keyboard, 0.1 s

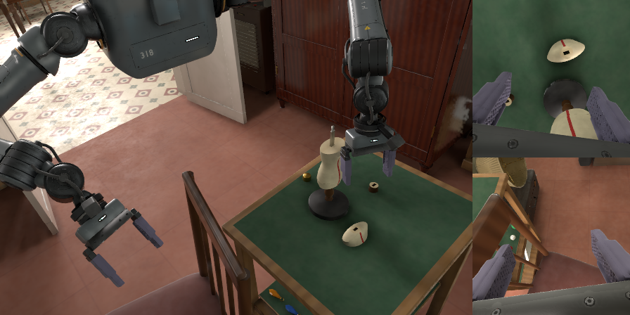R -268 590 424, 59 68 -43, -59 0 -81, 94. L 246 635 659, 2 99 -15, -99 0 -17, 94. Base. Camera 820, -8 63 77, 99 12 0

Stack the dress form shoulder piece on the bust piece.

L> a4 f16 s6 i1 q4 j1
